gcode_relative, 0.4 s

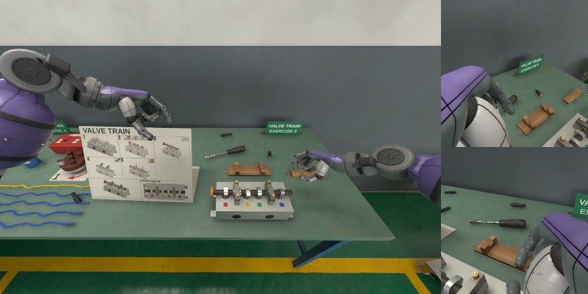R 425 -259 169, -12 59 -80, 98 21 1, 10, tips 17 29 107, 18 65 108, 7 44 74, -10 40 66. L 439 162 352, -27 -58 -77, -91 42 0, 38, tips 15 -10 125, 15 -83 125, 6 -43 75, -10 -40 66. Base. Head 0 42. Camera 117 0 575, 74 0 -67, 0 -100 0

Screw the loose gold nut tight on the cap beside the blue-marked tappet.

T1 G91 G1 X26.0 Y-41.8 Z24.4 A10.2 B2.3 C-5.6 S10.1
T2 G91 G1 X-11.4 Y-32.1 Z-72.2 A-0.3 B0.0 C10.4 S37.9
